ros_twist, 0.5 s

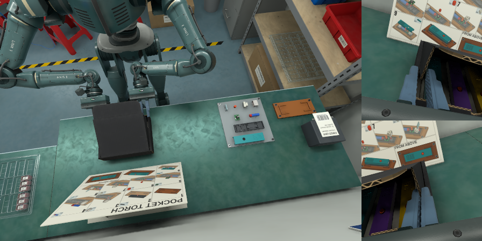R 428 -132 97, 93 0 -36, -1 -100 -3, 2. L 418 79 101, 94 1 -35, 3 -100 4, 14. Base. Camera 738 203 819, -35 4 -94, 14 99 -1

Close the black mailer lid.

right_twist: {linear: {x: 0.000, y: 0.000, z: 0.000}, angular: {x: 0.00, y: 0.00, z: 0.00}}
right_gripper: {position: 0.000}
left_twist: {linear: {x: 0.011, y: 0.069, z: 0.059}, angular: {x: 0.37, y: 0.44, z: -0.30}}
left_gripper: {position: 0.000}
cmd_vel: {linear: {x: 0.000, y: 0.000}, angular: {z: 0.000}}
